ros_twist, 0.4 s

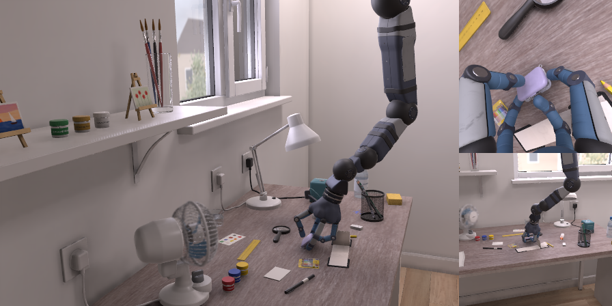R 147 178 20, 33 20 -92, -79 -48 -39, 24, tips 0 -33 134, 37 0 148, 0 7 121, -36 -4 150. Base. Camera -612 1349 599, 67 -71 -20, -73 -68 -3

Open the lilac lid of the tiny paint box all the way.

twist: {linear: {x: -0.032, y: -0.020, z: 0.019}, angular: {x: -0.20, y: 0.33, z: 0.00}}
gripper: {position: 0.024}
thumb: {thumb_x: 0.000, thumb_y: 0.000, thumb_z: 0.000}
index: {index_x: 0.000, index_y: 0.000, index_z: 0.000}
middle: {middle_x: 0.000, middle_y: 0.000, middle_z: 0.000}
ring: {ring_x: 0.000, ring_y: 0.000, ring_z: 0.000}
cmd_vel: {linear: {x: 0.000, y: 0.000}, angular: {z: 0.000}}
